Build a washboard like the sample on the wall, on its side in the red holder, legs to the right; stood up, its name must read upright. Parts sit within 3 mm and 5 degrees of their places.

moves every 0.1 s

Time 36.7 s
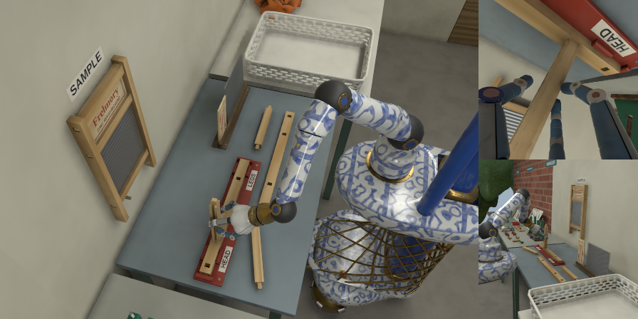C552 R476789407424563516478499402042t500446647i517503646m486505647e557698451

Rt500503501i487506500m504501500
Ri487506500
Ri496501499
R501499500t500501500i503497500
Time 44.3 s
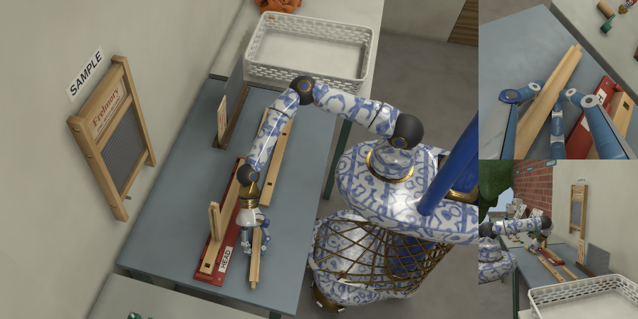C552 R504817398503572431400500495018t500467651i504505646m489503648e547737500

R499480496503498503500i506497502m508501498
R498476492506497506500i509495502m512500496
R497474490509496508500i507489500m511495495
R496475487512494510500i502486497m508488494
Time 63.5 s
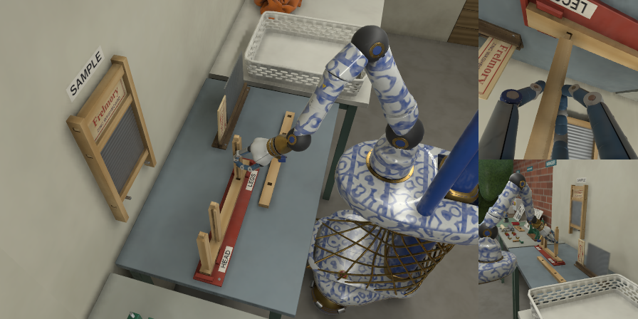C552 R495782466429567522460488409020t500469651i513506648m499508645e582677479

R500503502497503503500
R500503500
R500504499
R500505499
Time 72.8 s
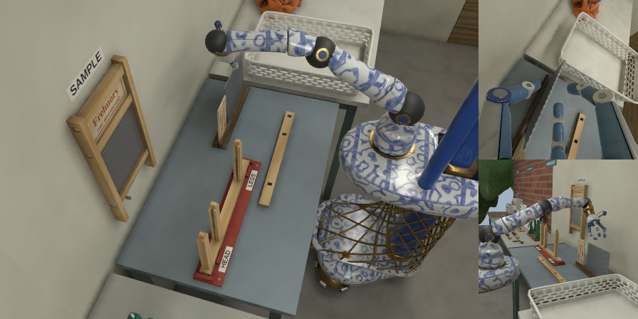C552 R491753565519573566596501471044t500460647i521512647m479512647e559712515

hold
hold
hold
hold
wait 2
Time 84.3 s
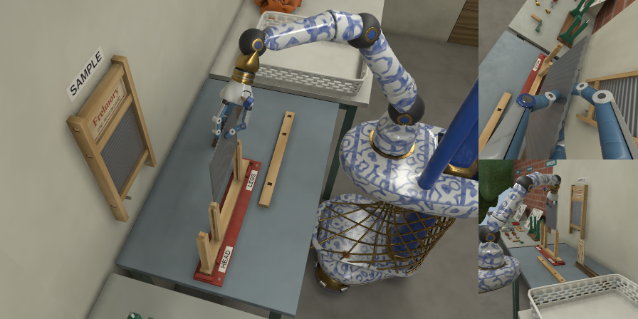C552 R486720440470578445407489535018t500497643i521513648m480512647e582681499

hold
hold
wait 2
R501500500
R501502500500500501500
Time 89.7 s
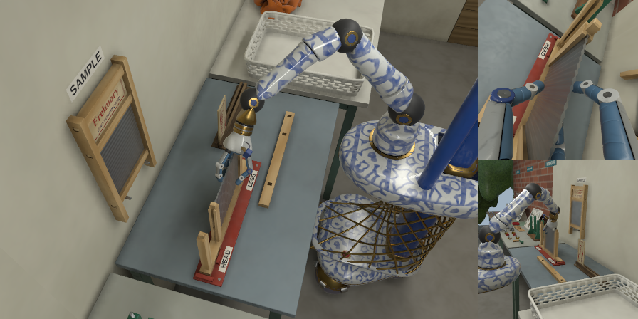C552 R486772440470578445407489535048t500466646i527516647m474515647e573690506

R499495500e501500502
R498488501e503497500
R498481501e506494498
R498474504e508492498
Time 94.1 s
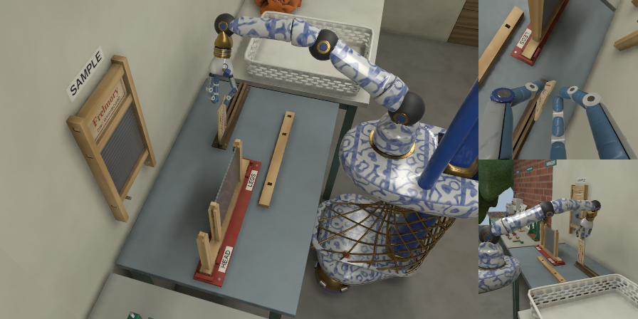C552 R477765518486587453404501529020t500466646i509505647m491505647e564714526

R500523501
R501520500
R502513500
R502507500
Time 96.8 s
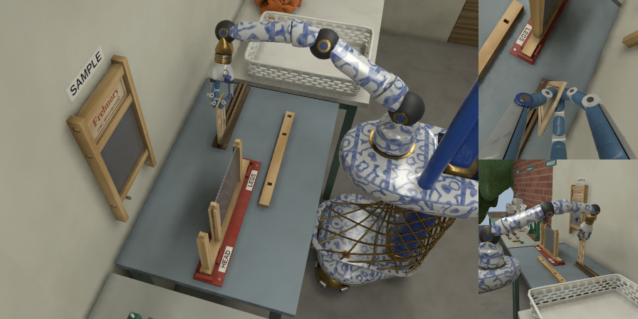C552 R477769518487587453404501530002t500490647i506506646m493506646e564713527

R503473494500499500500
R505467490
R507463485501499500500
R510457481
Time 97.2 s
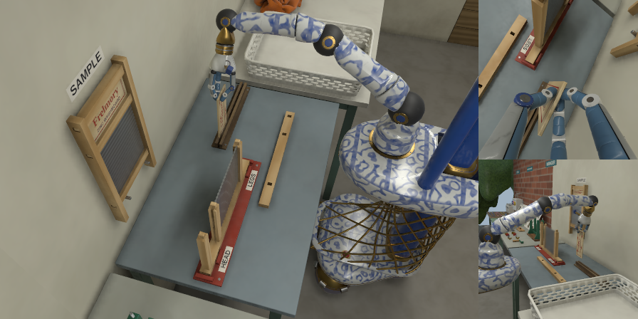C552 R479757514487588454404501529002t500490647i506506646m494506646e566708524

R513454478501499500500
R515452478
R515452478500499500500
R515452478
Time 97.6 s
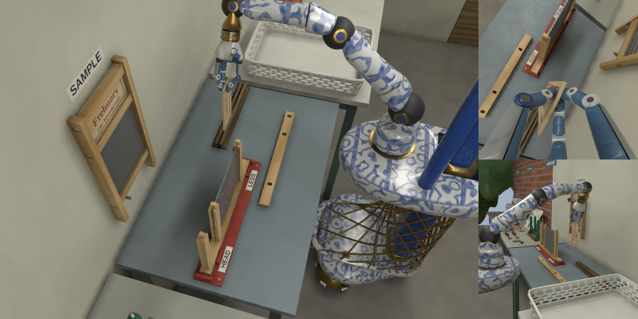C552 R485735504487588455404500528002t500490647i506506646m494506646e571697519

R516452477
R516453476
R516455474
R515458471499500500500
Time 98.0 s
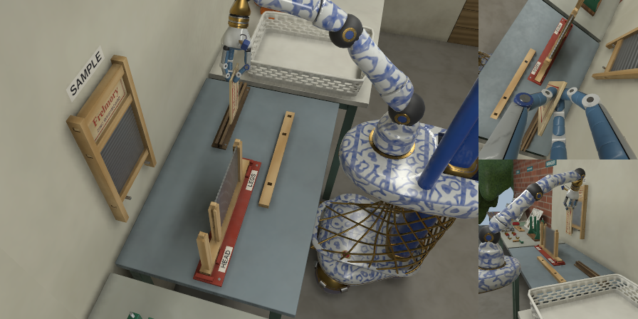C552 R491716494487588455404500528002t500490647i506506646m493505646e574691512

R514461468498500500500
R512468469498501500500
R509475472498501500500
R507483478
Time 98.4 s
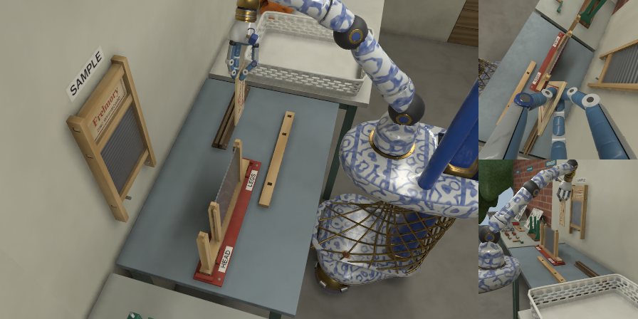C552 R496703481486587453404500529002t500490647i506506646m493505646e576687506

R504489485
R502495493499500500500
hold
hold
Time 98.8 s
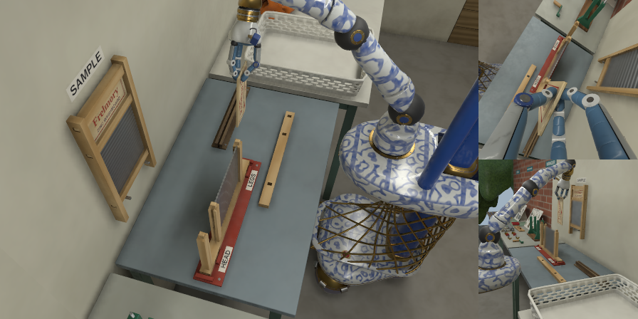C552 R496701478486587452404500529002t500490647i506506646m493505646e576686504

R500499500
hold
R500500500
hold
B500503500
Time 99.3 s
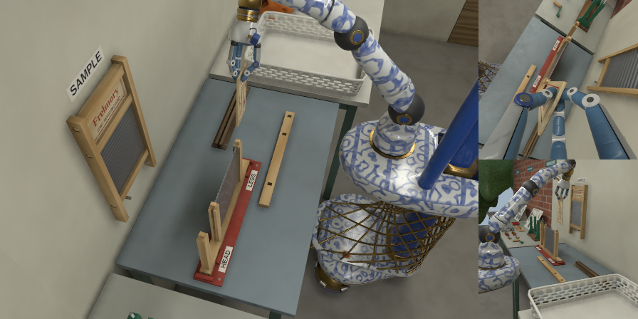C552 R496701478486587452404500529002t500490647i506506646m493505646e576686504

B500509500
B500516500
B500523500
B500529500
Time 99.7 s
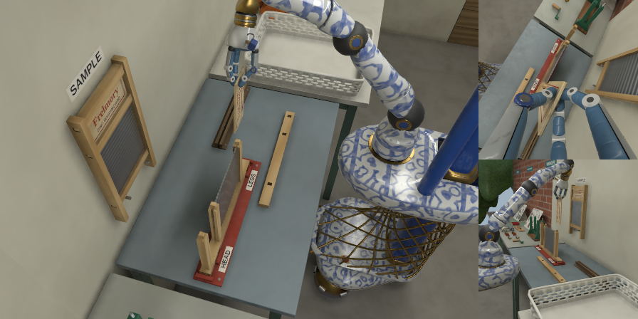C552 R494701471486587452404500529002t500490647i506506646m493505646e574686498

B500534500
B500539500
B500544500
B500549500
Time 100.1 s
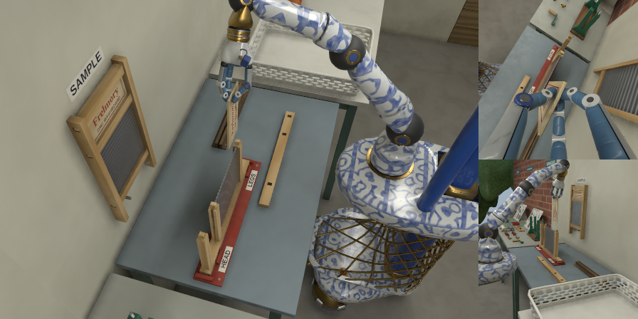C552 R489701455486587452404500529002t500490647i506506646m493505646e570686483

B500551500
B500553500
B500554501
B500555500
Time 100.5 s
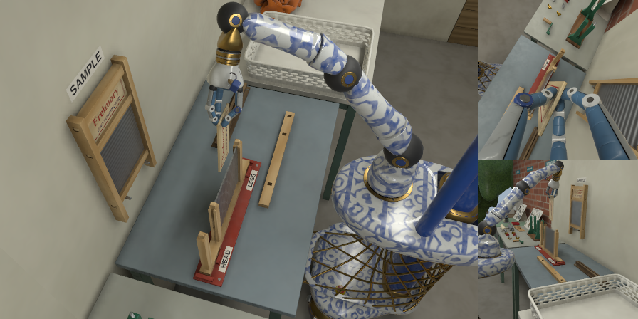C552 R482701433486587452404500529002t500490647i506506646m493505646e563686462

B500554500
B500552500
B500550500
B500546500
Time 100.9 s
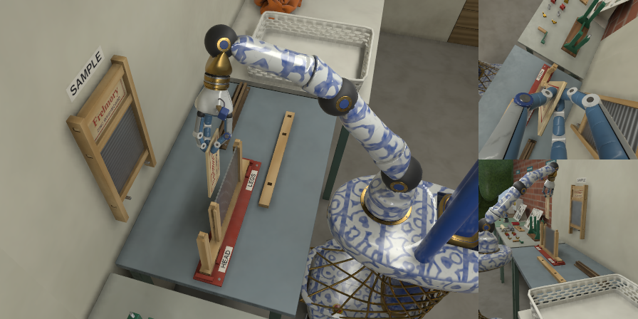C552 R476701412486587452404500529002t500490647i506506646m493505646e557686441

B500542500
B500538501
B501533500
B501526500
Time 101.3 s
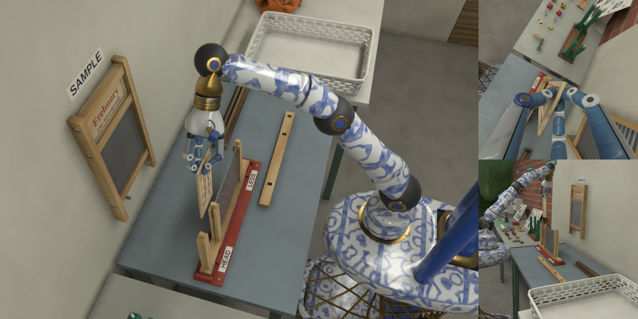C552 R472701399486587452404500529002t500490647i506506646m493505646e552686425

B500519500
B499513500
B500507500
hold
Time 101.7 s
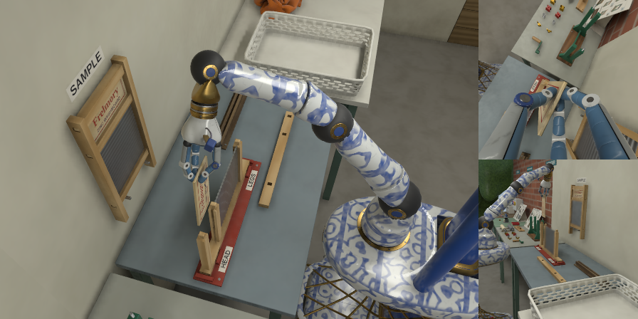C552 R470701393486587452404500529002t500490647i506506646m493505646e550686420

hold
hold
hold
hold
hold
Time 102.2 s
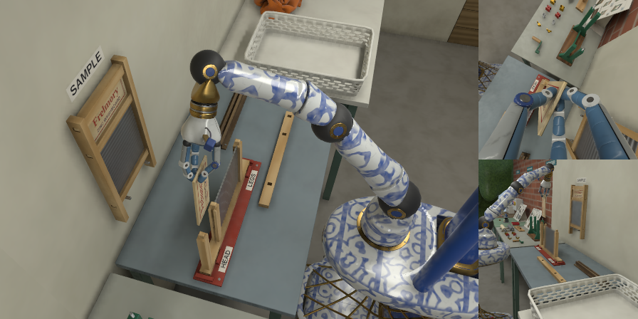C552 R470701393486587452404500529002t500490647i506506646m493505646e550686420

hold
R500503501
R500507501501500499500
R501513502
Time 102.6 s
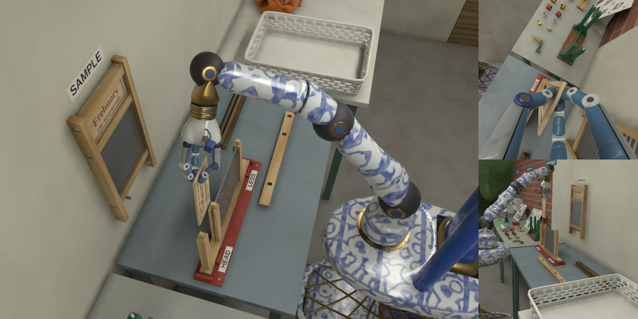C552 R470703394486587453404501529002t500490647i506506646m494505646e551686420

R500517503502500498500
R501519504
R500521503501499499500
R500520502501500499500
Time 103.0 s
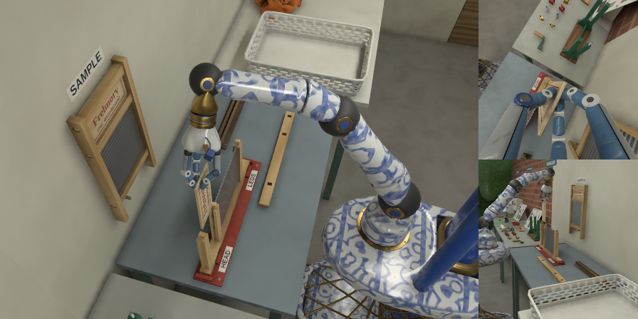C552 R470711395488588454404502529002t500490647i506506646m493505646e554684422

R500517501
R500513500
R501508500
R501504500
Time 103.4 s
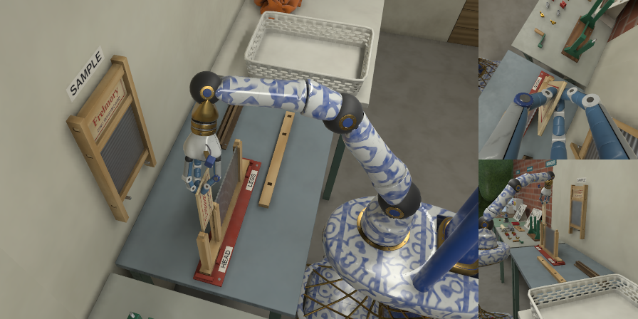C552 R471717395489588455404503529002t500490647i506506646m494505646e556682423

hold
hold
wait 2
R500501500500499500500
R500502500
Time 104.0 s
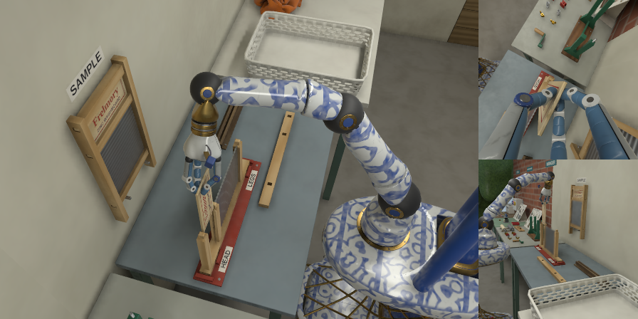C552 R471717395489588455404503529002t500490647i506506646m494505646e556682423

R499504500
R500505501
R500505501
R500505500
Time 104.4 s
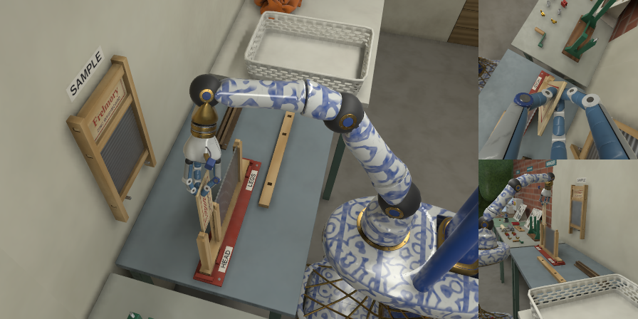C552 R470719395489588455404503528002t500490647i506506646m493505646e556682423

R500505500
R500505500
R501505500
R501504500
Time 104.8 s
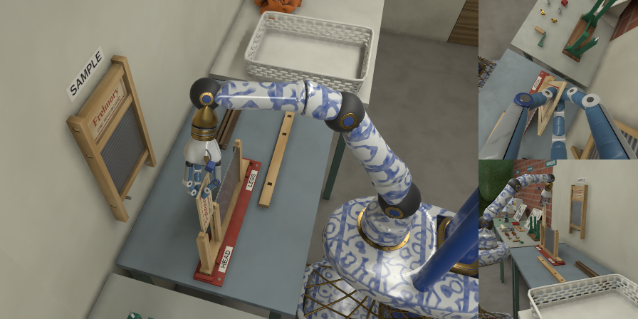C552 R470722395489588455404503528002t500490647i506506646m494505646e557682424

hold
R500500500
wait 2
R500504500
R500510500
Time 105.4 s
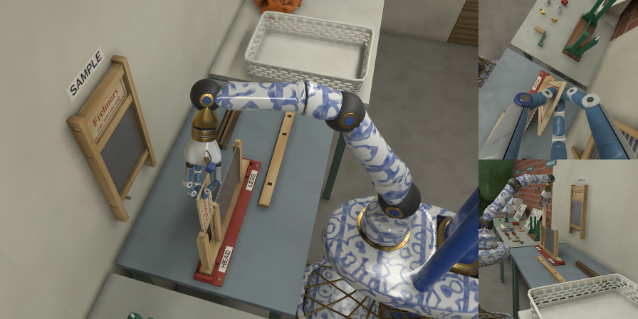C552 R470723395489588455404503528002t500490647i506506646m493505646e557682424

R500518500
R500525500
R500530500
R500533501
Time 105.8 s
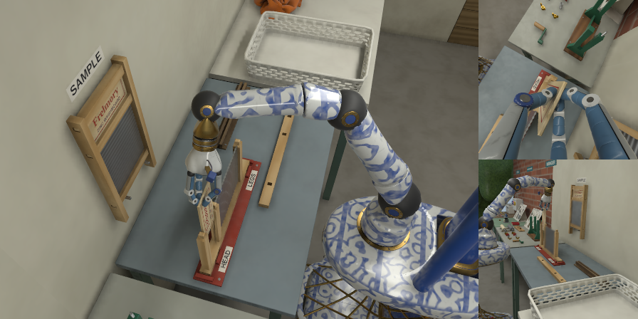C552 R470733395489588454404503528002t500490647i506506646m494505646e558682425

R500533501
R500533501
R500533500
R500534500
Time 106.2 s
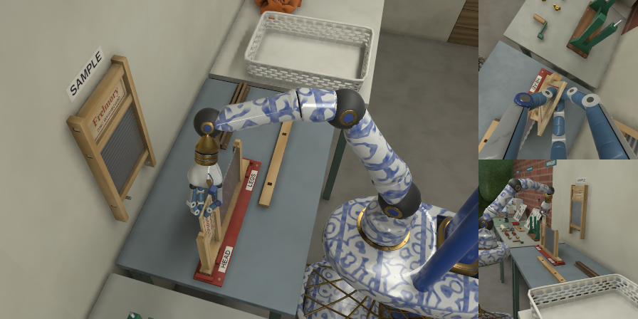C552 R470747395490588454404503528002t500490647i506506646m493505646e558682427

R500533501
R500533501500501500500
R500530500
R500527500
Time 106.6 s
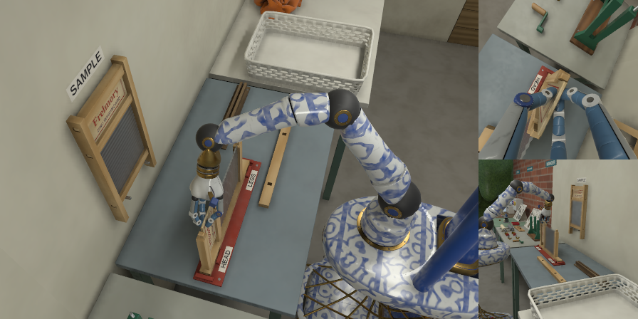C552 R470761395489588454404503528002t500490647i506506646m493505646e555685428

R501521500
R501515500
R500509500
R500506500
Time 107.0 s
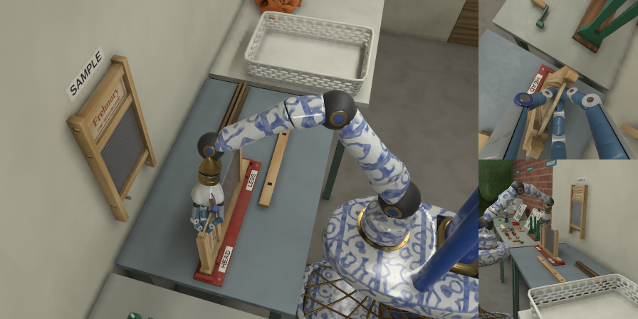C552 R470768395489588454404503528002t500490647i506506646m493505646e554686429

hold
hold
Rt500492500i504502500m496502500
Rt500491498i507504500m493504500
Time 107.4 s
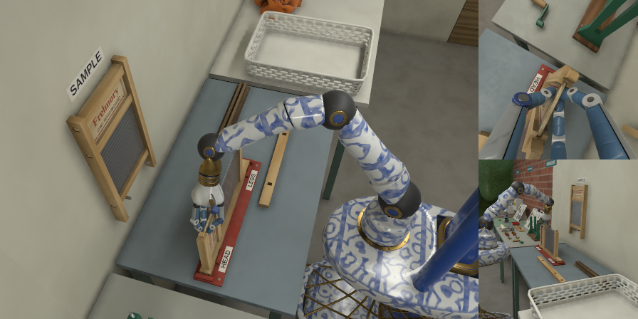C552 R470769395489588454404503528006t500486647i507506646m493506646e554686429

Rt500491498m493504500
Rt500490498i505504500m494504500
Rt500483501i500501500m500500501
Rt500480502i498499500m503499500
